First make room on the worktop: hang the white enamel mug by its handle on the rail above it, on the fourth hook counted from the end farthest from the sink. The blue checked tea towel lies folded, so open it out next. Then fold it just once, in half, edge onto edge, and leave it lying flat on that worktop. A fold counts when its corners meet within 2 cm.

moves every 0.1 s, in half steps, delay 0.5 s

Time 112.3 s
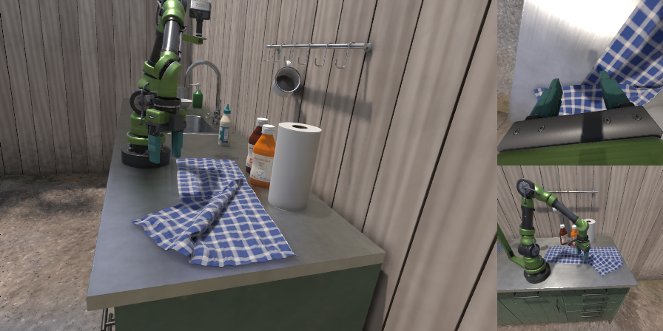C518 R450566443500600501564500577064e442468508

R490494445500550500500
R491496453497540501494
R495498469498528499500
R496498484500514500500
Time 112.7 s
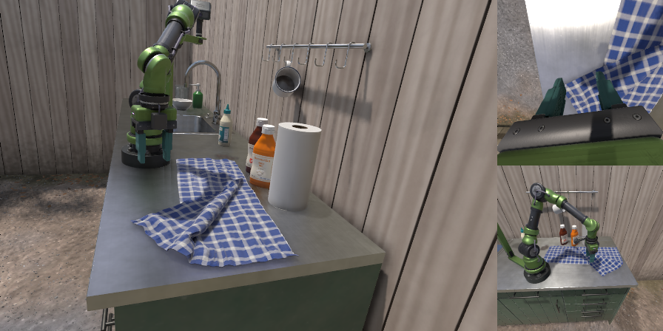C518 R447564429500600500588500547052e452474499

hold
hold
hold
R504510495
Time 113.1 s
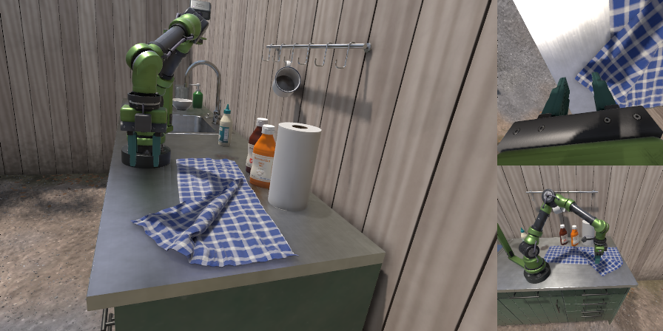C518 R446563419500600500598500518040e458480492

R507524490500502500500
R514542481
R520560475498504499500
R524572470498504499500
R525576468500504500500e532556458
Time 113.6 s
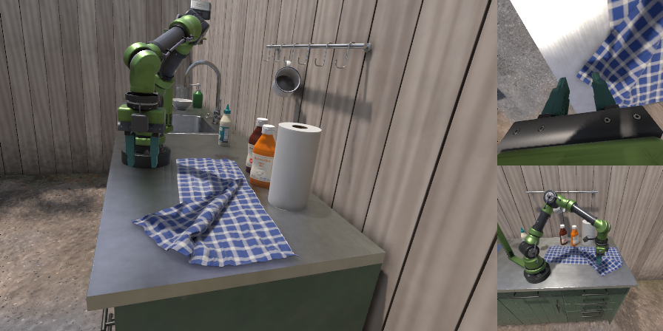C518 R446563418500600500599500516040e459481490

R522574469500504500500
R518568474500504500500
R507554483
R499540491
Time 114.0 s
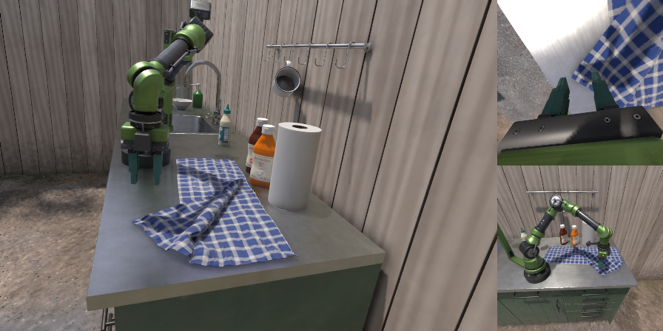C518 R450578412500600500599500513040e463488484

R495530496498500499500
R494522500
R496512501
hold
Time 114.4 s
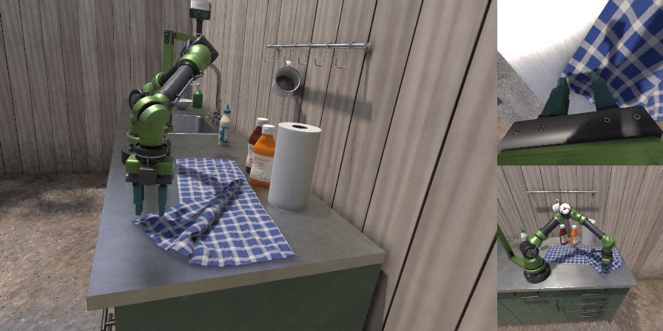C518 R453590408500600501599500511040e468499476

R497506501500500500494
hold
hold
hold
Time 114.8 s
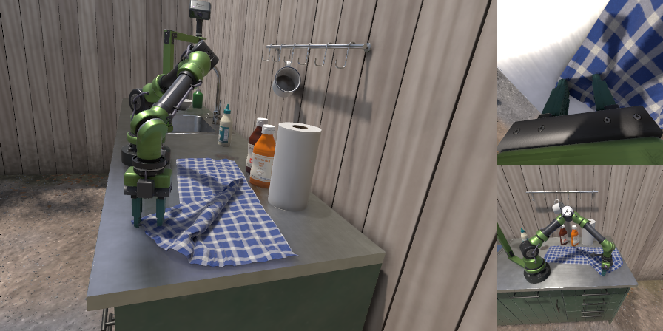C518 R452595407500600500599500511039e468501474

R501506503500500500494
hold
R502506501503500499494
hold
R501506503500498500494
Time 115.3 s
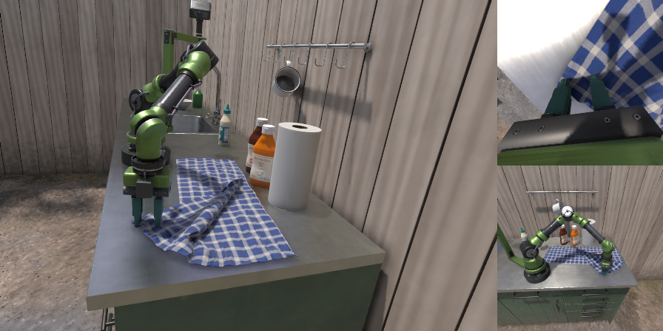C518 R452595407500600500599500510034e468501474

hold
R501506503500500500494
hold
R501506503501500498497
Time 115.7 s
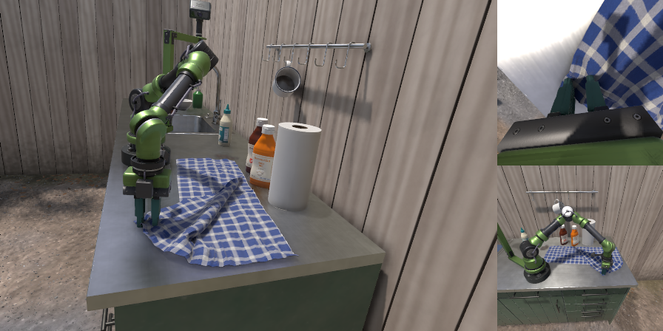C518 R452595407500600500599500510022e468501474

hold
R501506503502500501497
hold
hold
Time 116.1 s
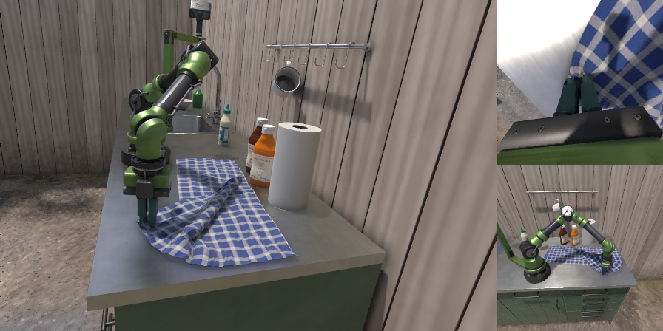C518 R452595407500600499599501511011e468501474

hold
R501506503500500500497
hold
hold
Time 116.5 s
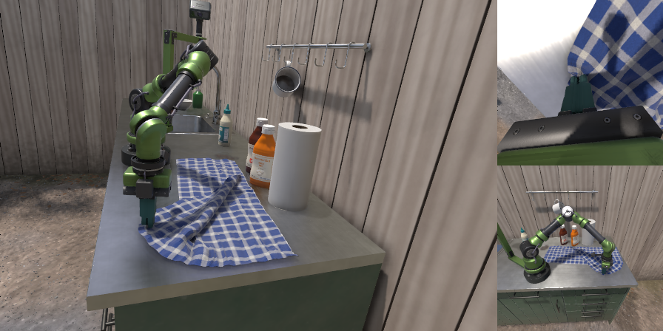C518 R452595407500600500599500510002e468501474

R505494504501500498504
R511480504
R522458503500500500500
R534440500500502500500
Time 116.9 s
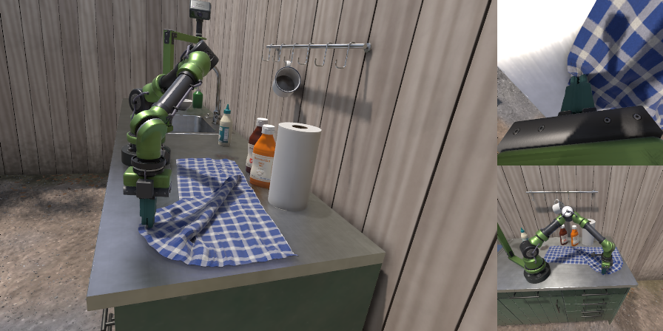C518 R452595407500600500599500510002e468501474

R542432492500510500500e508488521
R553430485500518500500
R569440481500524500500
R584452480498528499500
R594464479497528497500
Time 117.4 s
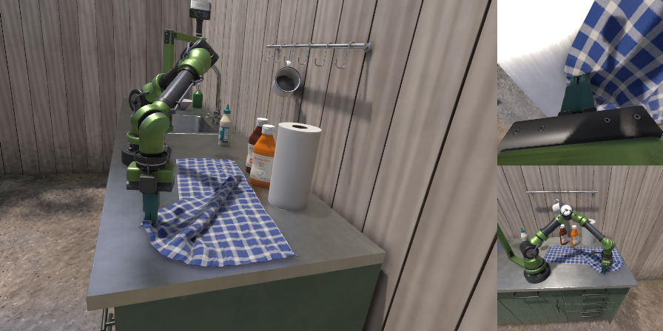C518 R457586407500600500600500510002e468497478

R601474479495526494500
R603488479494526492500e523540494
R602502481489528488500
R602518481486528483500
